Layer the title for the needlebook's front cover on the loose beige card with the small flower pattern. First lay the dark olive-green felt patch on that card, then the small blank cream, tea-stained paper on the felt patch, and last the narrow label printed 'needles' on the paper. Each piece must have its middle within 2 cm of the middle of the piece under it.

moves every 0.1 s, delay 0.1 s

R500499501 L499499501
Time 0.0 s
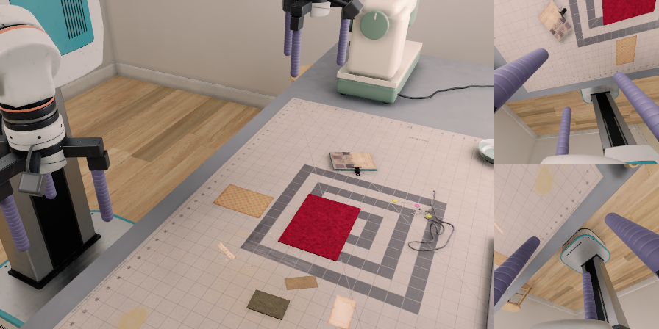C534 R434610375500600500454500411116e339526356 L531585467500600500454500411116e463477523

R507499501
R519499500501499499483
R534501499503499499500 L501500502
R546502497503499499468e548482501 L501500502
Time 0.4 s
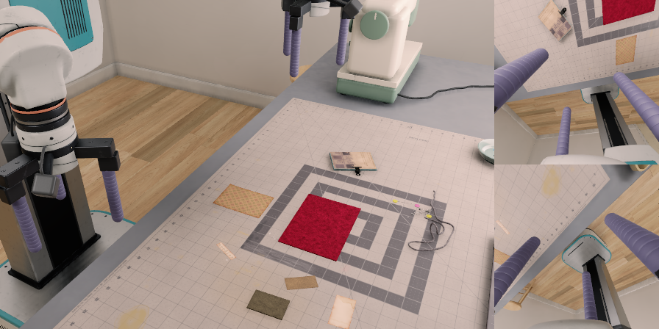C534 R442610375500600502454502411098e349520356 L531585466500600500454500411116e463477523

R552504497503498498500e552490501
R553505498503498497483
R553506498503499497500
R553507497503499497482e550505505
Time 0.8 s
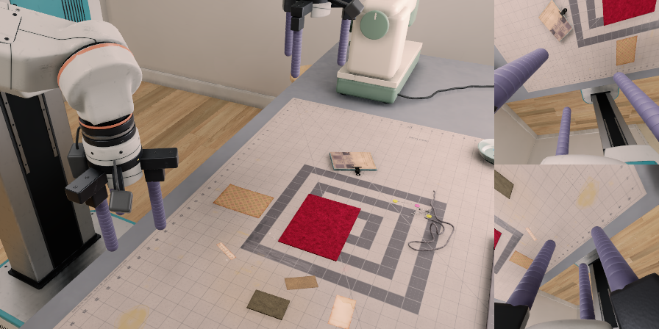C534 R465613373502600507457507410066e372516358 L531585466500600500454500411116e463477523

R553509497504498497500
R552510497504498497483
R552511497503499497500
R551513497502499497500e547522511
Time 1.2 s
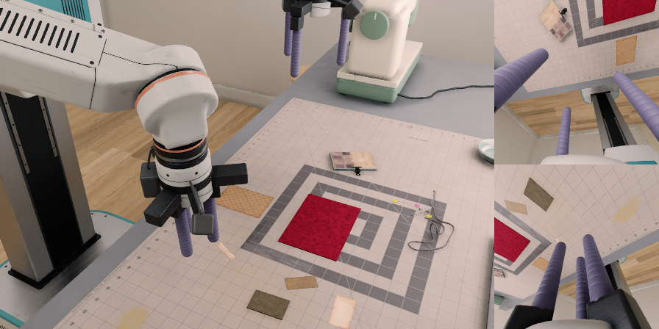C534 R491619371504599513459514410033e393521362 L531585466500600500454500411116e463477523

R548515497502498497500e544526512
R544517497503499497500e541529513
R536516498502499497500
R525515498501499498500
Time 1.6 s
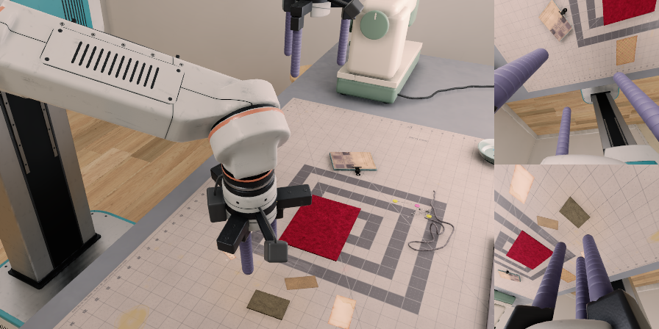C534 R508626370506598517462518410033e410532367 L531585467500600500454500411116e462477523

R514510499501500498500
hold
hold
hold
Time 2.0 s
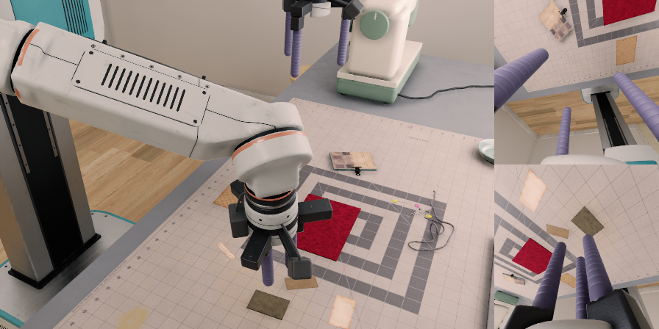C534 R511628370508598519462520410033e413535369 L531585467500600500454500411116e462477523

hold
hold
hold
hold
hold
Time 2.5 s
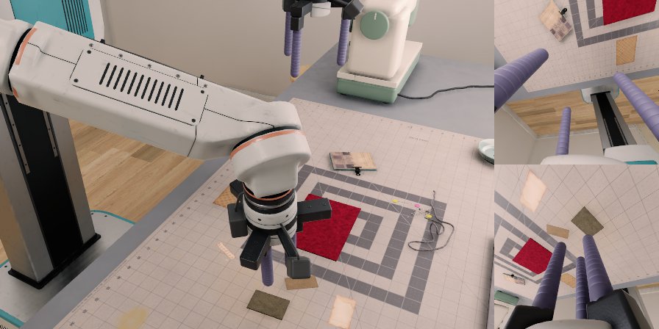C534 R511628370508598518462520410033e413535369 L531585467500600500454500411116e463477523

hold
R499498501
R499497502
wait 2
R499501500
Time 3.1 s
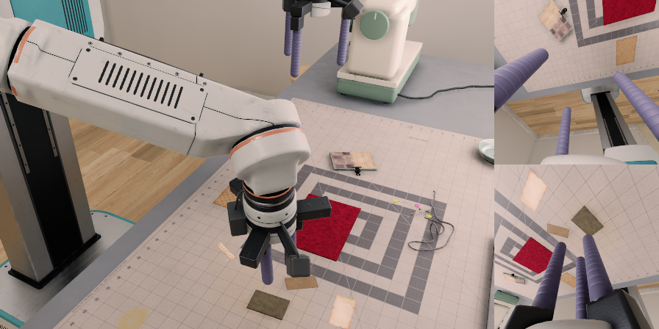C534 R511628370508598518462520410033e413534369 L531585467500600500454500411116e462477523

R500509500
R500517501
R499521501
R499521501
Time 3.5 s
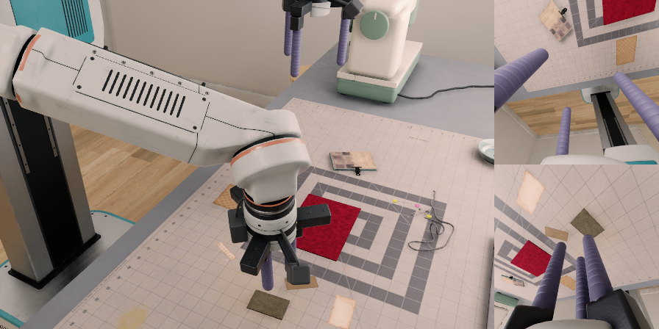C534 R511635370507598518462520410033e414538369 L531585467500600500454500411116e462477523

R500517501
R499512501
R499507501
R499503501
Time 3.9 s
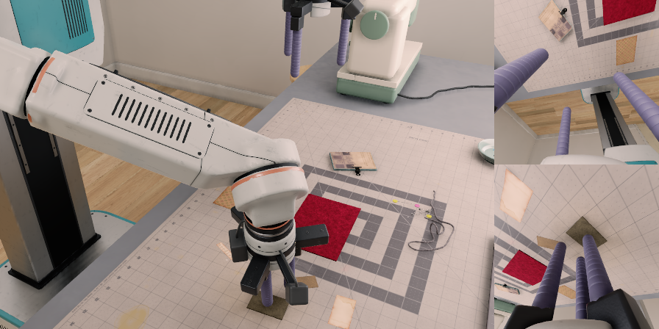C534 R511641370508598519462520410033e416540369 L531585467500600500454500411116e462477523

R499502501
R499502501500500500492
R499502500
R498502499500500500484
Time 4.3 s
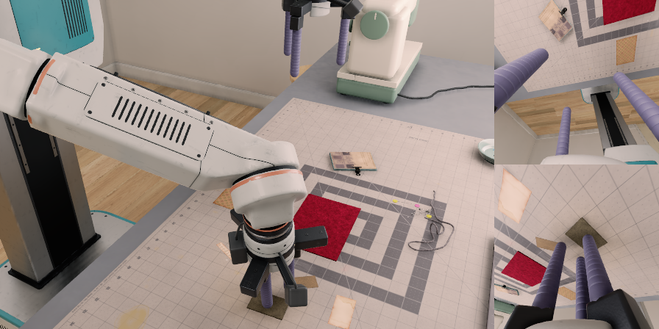C534 R511641370508598518462520410030e416541369 L531585467500600500454500411116e463477523

R498502499
R497502499
R497502499
hold
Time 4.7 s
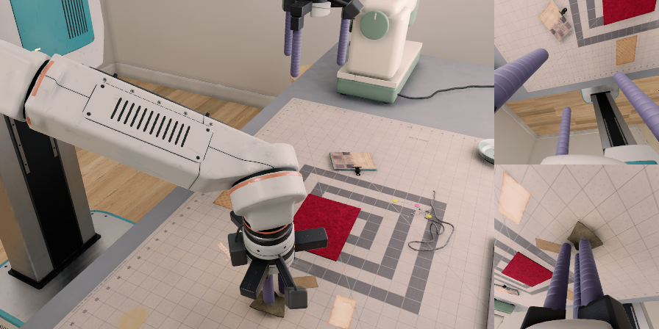C534 R511641369508598519462520410017e415541369 L531585467500600500454500411116e463477523

R498502500500500501492
R498502499e502508501
hold
R498502500
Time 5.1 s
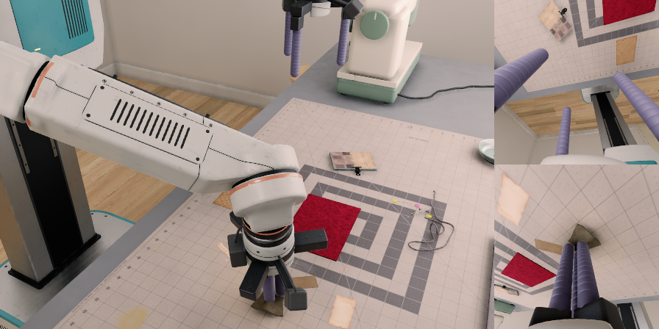C534 R511641369508598519462520410009e415542369 L531585467500600500454500411116e463477523

hold
hold
R498495500
R498487501
R498479510
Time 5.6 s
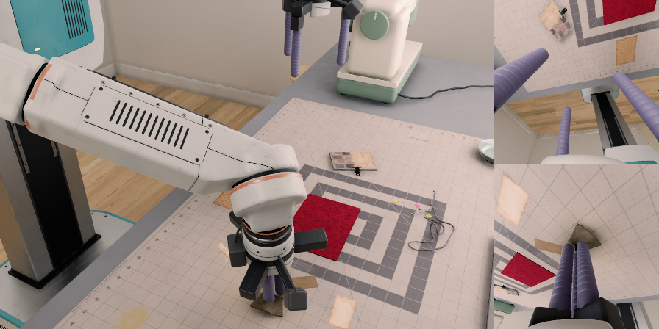C534 R511639369507598519462520410009e415540369 L531585466500600500454500411116e463477523

R496476521
R494477535499501500500
R492481546500502500500e496481502
R491486551500502500500e499484504
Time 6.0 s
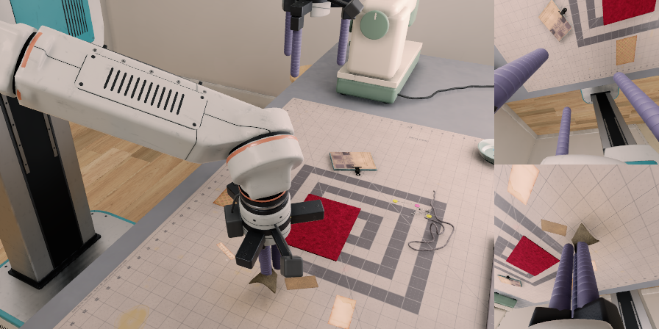C534 R509631380508598518461520410009e412531369 L531585467500600500454500411116e463477523

R492490551e503485507
R492493552500501500500e507485510
R492494552501502500500e509486512
R491496553e510488513
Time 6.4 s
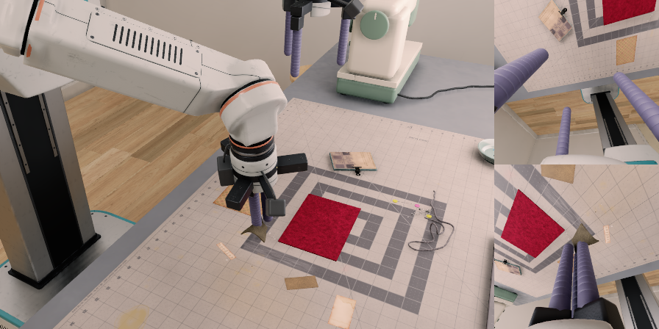C534 R506627402509598517459520411009e413522373 L531585467500600500454500411116e463477523

R491497552500501500500e512489515
R492500549500502500500e514491516
R493502544e515494516
R494504535e513497513
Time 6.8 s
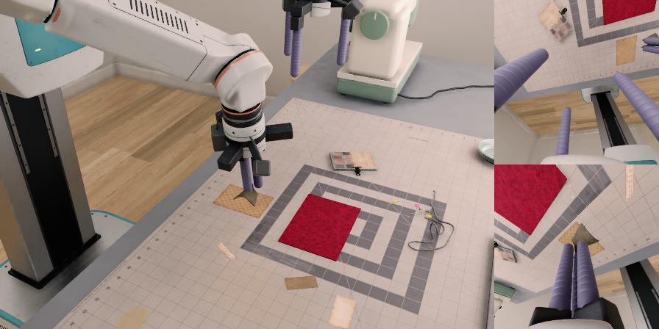C534 R502627424509598517456519412009e418517379 L531585467500600500454500411116e463477523

R495505525501501500500e511500510
R497503513e507502505
R499500504e503503501
Re502504500
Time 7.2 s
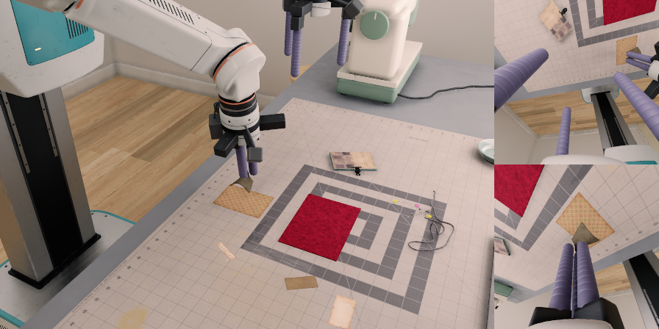C534 R501629433509598518455520413009e420516382 L531585467500600500454500411116e463477523

hold
hold
hold
R499509500
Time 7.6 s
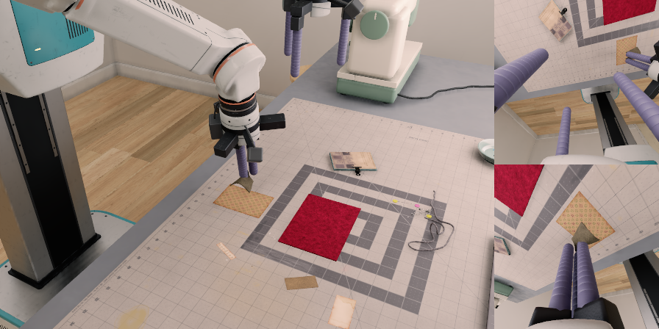C534 R501629433509598518455520413009e420516382 L531585467500600500454500411116e463477523

R499518500500499500500
R499522501
R500521501500499500500e508516500
R499517500e506514499
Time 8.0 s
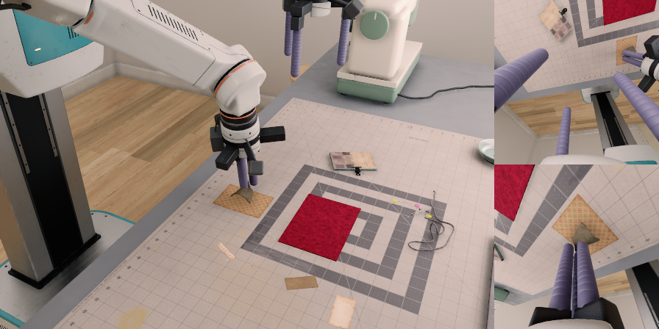C534 R501638433508598518457520412009e423521383 L531585467500600500454500411116e463477523

R499511500e505510500
R499506500e503506500
R499503501499500500510e502505500
R500501502e503505501
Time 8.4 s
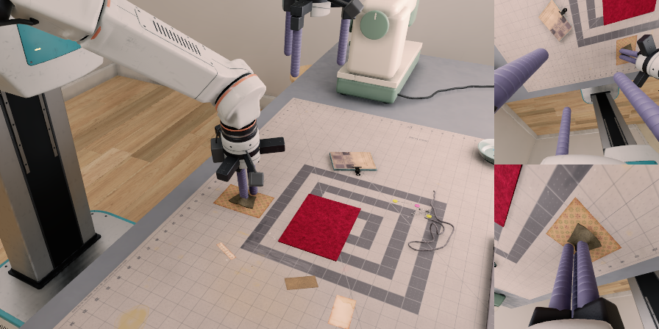C534 R501641433509598518457519412010e424523383 L531585467500600500454500411116e463477523

R501500503500500500520e503503502
R500500504
R500501503500500500510
R500500503
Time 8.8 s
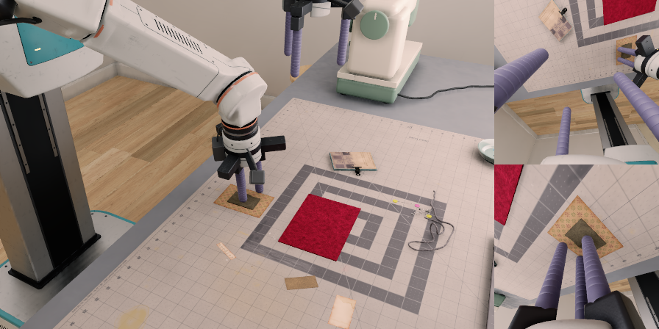C534 R502641434509598518457520412039e425523383 L531585467500600500454500411116e463477523

hold
hold
R499501501
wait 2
R499493501
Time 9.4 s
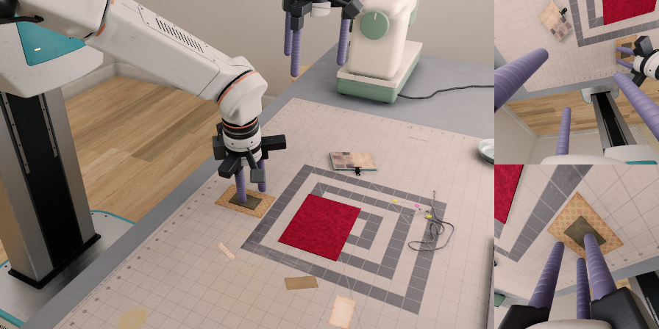C534 R502641434509598518457520412039e425523384 L531585467500600500454500411116e463477523

R500486499
R505480491498497498500
R510478480497494497500
R517479466495492497500e493504491
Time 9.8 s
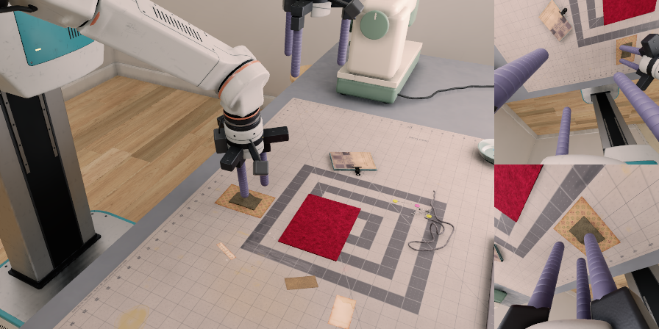C534 R505632428510598515463518409039e422519383 L531585467500600500454500411116e463477523

R523484456494490496500e496511490
R526489451494490496500e499513492
R526491450494490496493e501514494
R526492450493490496500e505516497
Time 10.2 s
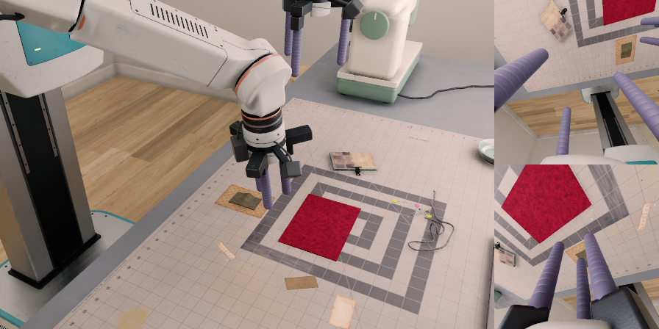C534 R517628406514599508478511403039e421524379 L531585467500600500454500411116e463477523

R526493450492490496500e507517499
R526495450493490497500e508519501
R526497451493490497500e510521503
R526498450492490497500e512524505
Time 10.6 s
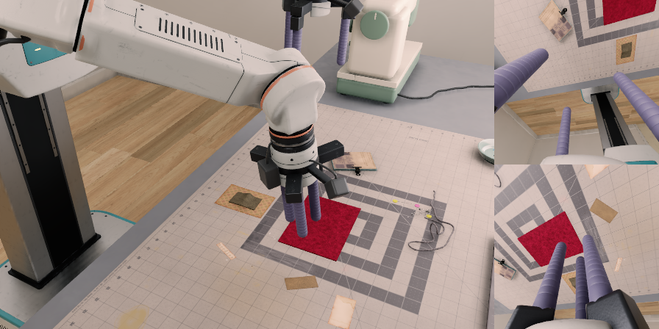C534 R527626387517599501492503400032e423531378 L531585467500600500454500411116e462477523

R526499451492490497500
R524501455493491497500
R522502460493491497500
R518503467494492497500
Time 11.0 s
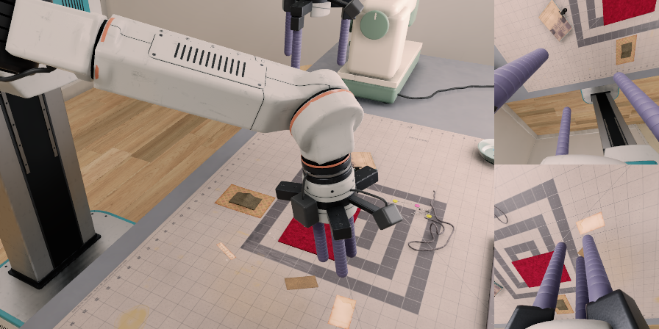C534 R539627364521598494508492401032e429541382 L531585467500600500454500411116e462477523

R513504477495494498500
R507502488496497499500
R502500497
R500499501499500499500
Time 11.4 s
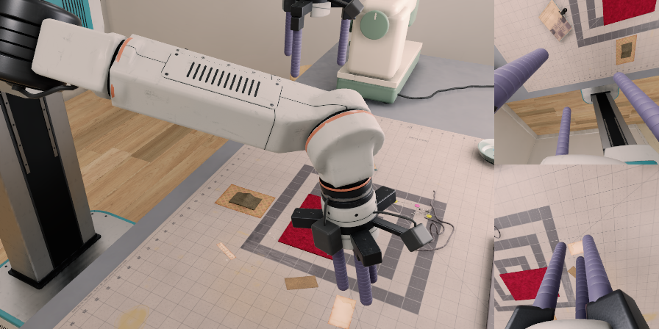C534 R542628359522597491512488401032e433546386 L531585467500600500454500411116e462477523

hold
hold
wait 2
R498498502
hold
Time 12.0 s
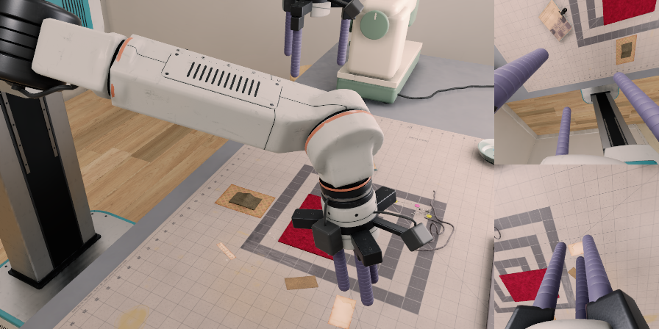C534 R542629359523597491512488401032e433546386 L531585467500600500454500411116e462477523

R498499502
hold
hold
hold
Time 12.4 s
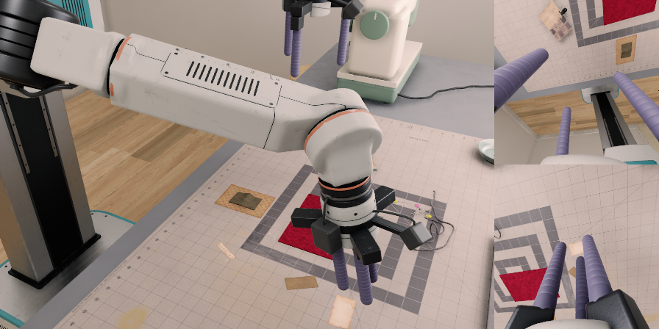C534 R542629360523597491512488401032e433546386 L531585467500600500454500411116e462477523

R498508501
R498518501
R499522501
R499521501
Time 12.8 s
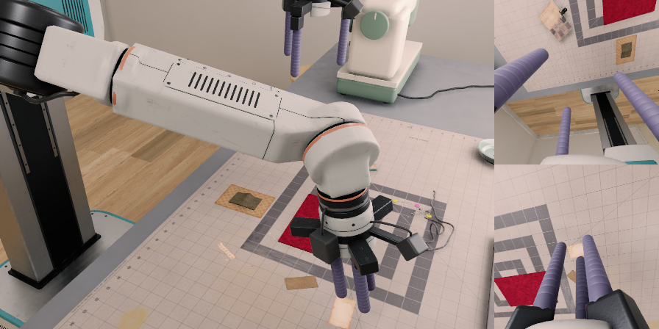C534 R542635360523597491512488401032e434549387 L531585467500600500454500411116e462477523

R498517500
R498511500
R498505501
R498502501
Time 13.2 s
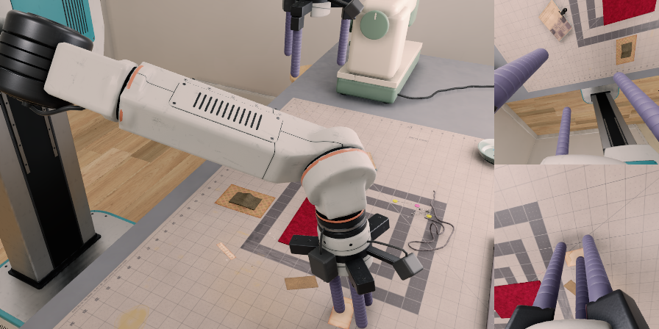C534 R542641359523597491512488401032e435553388 L531585467500600500454500411116e462477523

R498502501
R498502501500500500490
R497502502500500500490
R496503502500500500490
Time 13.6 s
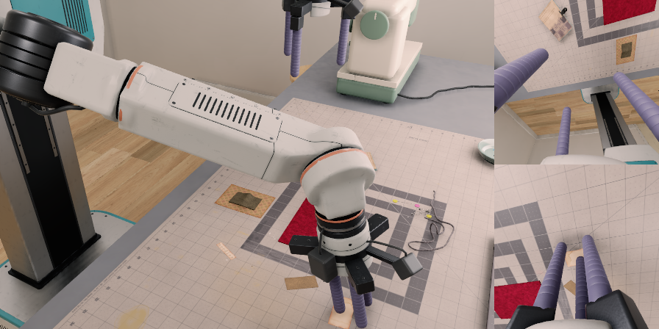C534 R542641360523597491512488401022e434553387 L531585467500600500454500411116e463477523

R496502502500500500493
R495503503
R496502502500500500492
hold
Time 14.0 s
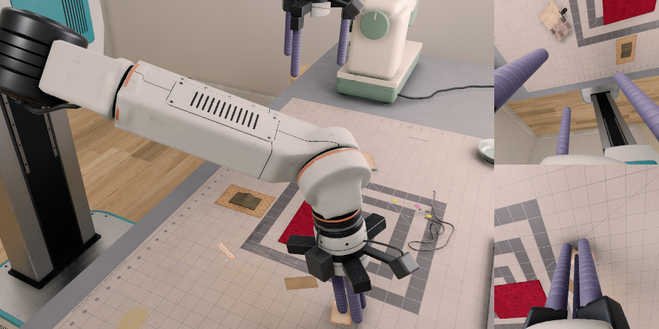C534 R541641360523597491512488402009e433551386 L531585467500600500454500411116e463477523

R497502501
hold
hold
hold
R498495501e502505501
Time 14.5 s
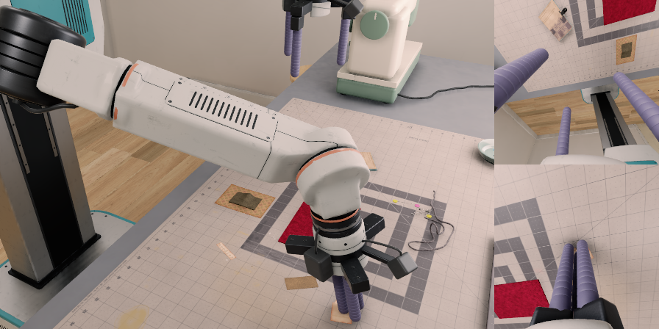C534 R541641360523597491512488402009e433551386 L531585467500600500454500411116e462477523

R497488502500499501500e500500501
R495482506500495501500e498494497
R492480513500490501500
R488482520500486502500
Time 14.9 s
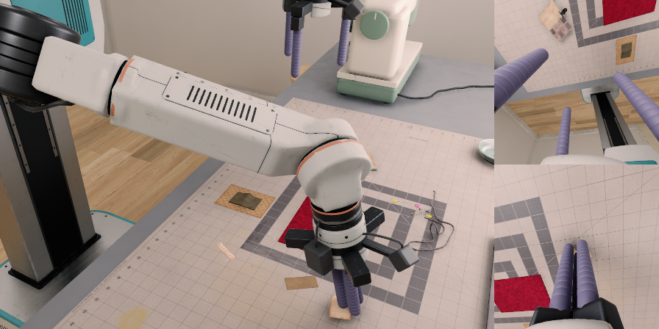C534 R539635362523597492520488403009e430547383 L531585467500600500454500411116e462477523

R485485527500483503500
R483488530500483503500
R482491531500483502500
R482493532500483502500e490495491
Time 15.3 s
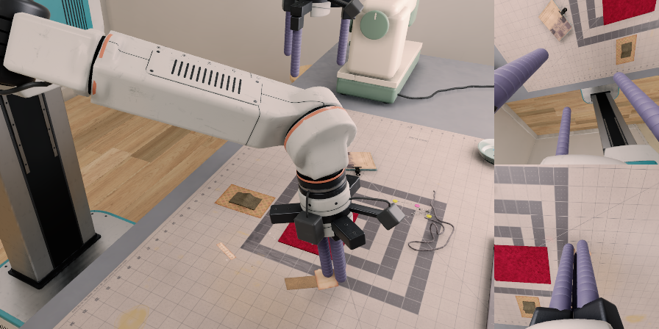C534 R533631373521598497541488410009e424539377 L531585467500600500454500411116e463477523

R482493532501482502500
R483494531501482502500
R483494531501483501500
R482496532501483501500
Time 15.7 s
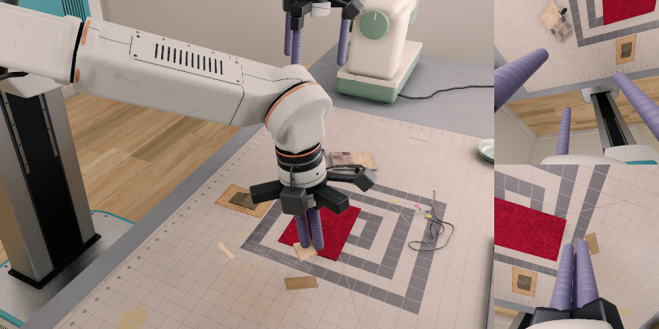C534 R525628388519598503566490426009e420536374 L531585467500600500454500411116e463477523

R482496532501482501500
R483496532501483501500e496503496
R483497532501483501500
R482498532501482500500
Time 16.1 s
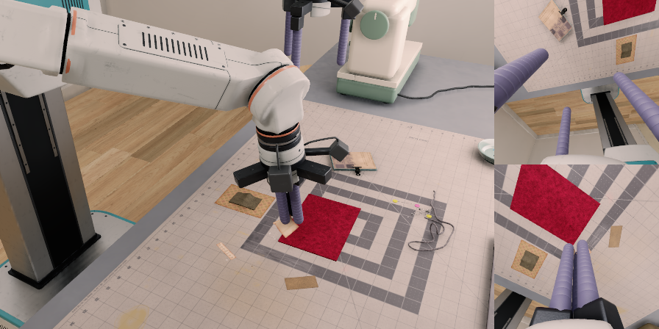C534 R519627401517598508582491443009e416535371 L531585467500600500454500411116e463477523

R482497532502483500500
R482498532502483500500
R482499532501482499500e498507497
R482500532501483499500e497509496
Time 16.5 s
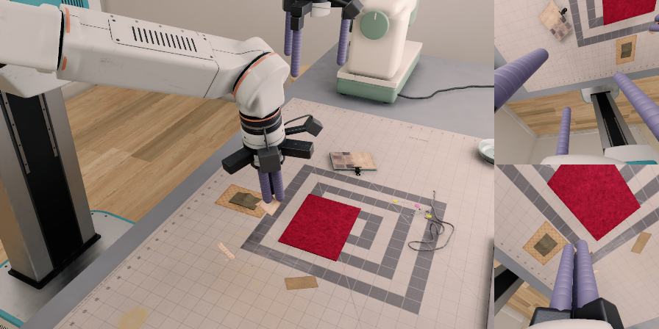C534 R511626414514598514594491467009e414535370 L531585467500600500454500411116e463477523

R482501531502483499500
R484501530502484499500
R485503527501485499500
R488503522501487498500
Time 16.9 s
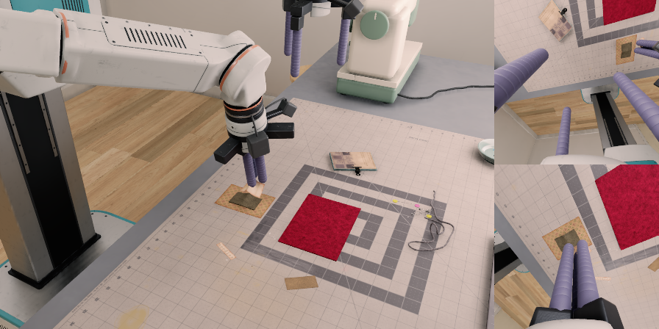C534 R504627427512597519599489491009e414537369 L531585467500600500454500411116e463477523

R491503516502490498500
R495502508501494499500
hold
R499499501
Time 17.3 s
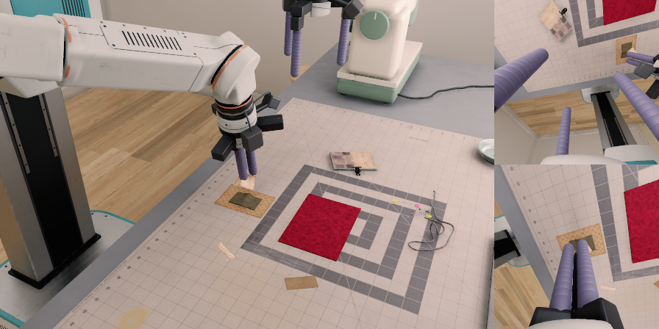C534 R501629433512597522599487504009e414538369 L531585467500600500454500411116e463477523

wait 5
R500499500
hold
R500500500
hold
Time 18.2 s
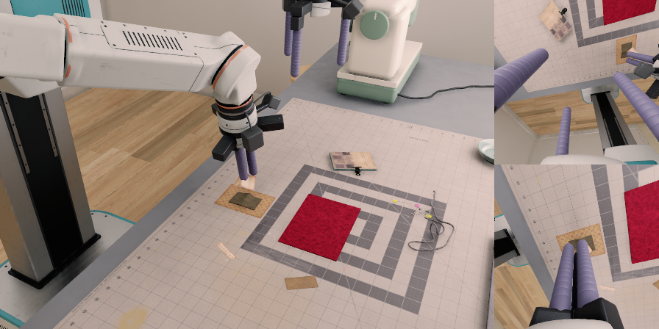C534 R501629433512597522599487504009e414538369 L531585467500600500454500411116e463477523

hold
R500508499
R500517498500499500500e505515501
R500522498e505517501
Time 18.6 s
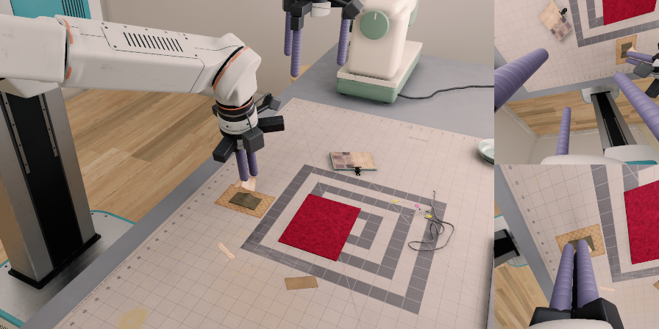C534 R501631432511597522599487504009e415541369 L531585467500600500454500411116e463477523

R500521499e504515501
R500516500500500500500
R500510500
R499506500
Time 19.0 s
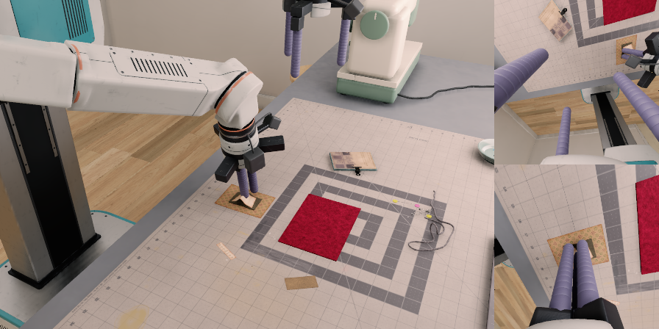C534 R502640432511597522599488505009e416545369 L531585467500600500454500411116e463477523

R499503501500500500510
R500501502
R500500503500500500520
R501500503
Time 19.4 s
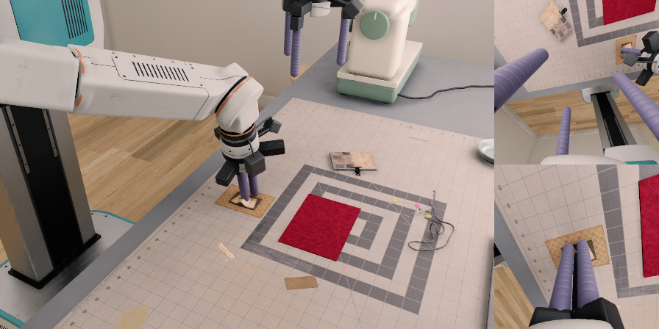C534 R502640432511597522599488505026e416545369 L531585467500600500454500411116e463477523

R501501503500500500510
R500501503
R499501502
hold
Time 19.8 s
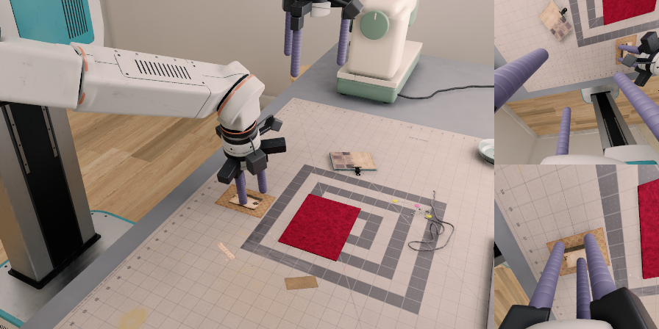C534 R502640433511597522599488505038e417545370 L531585467500600500454500411116e463477523

hold
R499494502
R499486501
R499478495500504500500e495492497
R497474486499509501500
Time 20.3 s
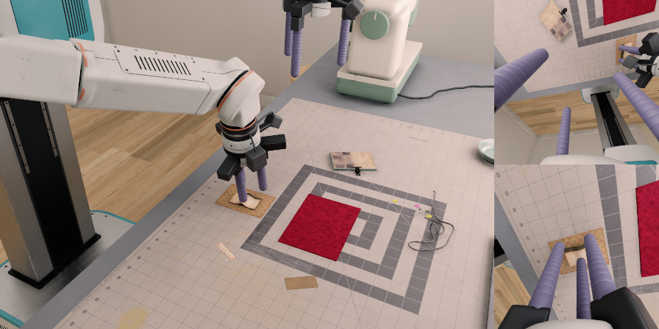C534 R502637433511597522599488504039e415542369 L531585467500600500454500411116e463477523

R493476472499512501500
R490480461498514501493
R490486454498515502500e475492486
R490492453499514502500e477499487
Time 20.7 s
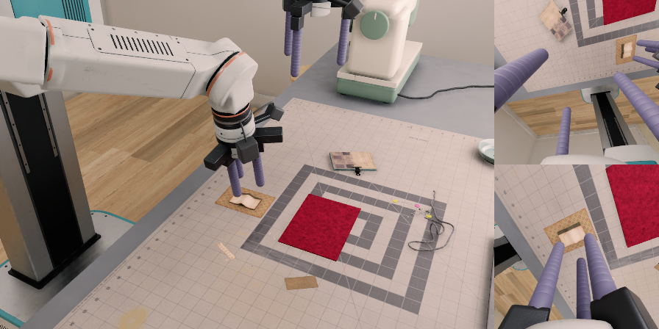C534 R500627419514597518598489485031e406536364 L531585467500600500454500411116e463477523

R490498455499513501500e478501488
R490501460499512501500
R492504469499511501500
R495505478499509500500
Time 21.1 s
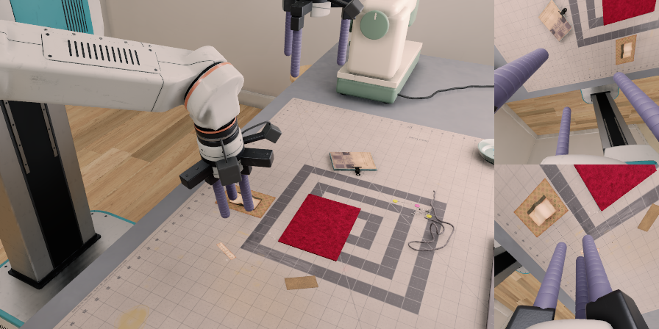C534 R496627400515598514594490466032e397535359 L531585467500600500454500411116e463477523

R497504489499505500500
R499501497
hold
hold
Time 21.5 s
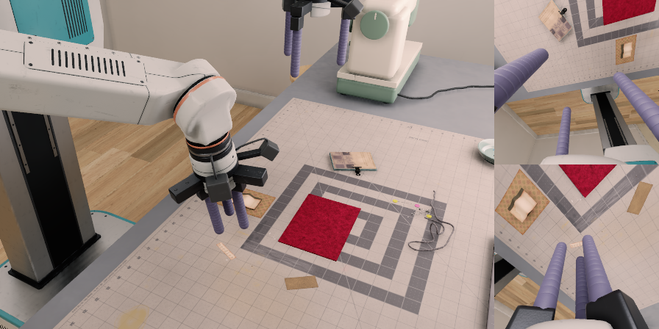C534 R495629395516598512591490460032e395535359 L531585467500600500454500411116e463477523

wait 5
R500498502
hold
hold
hold
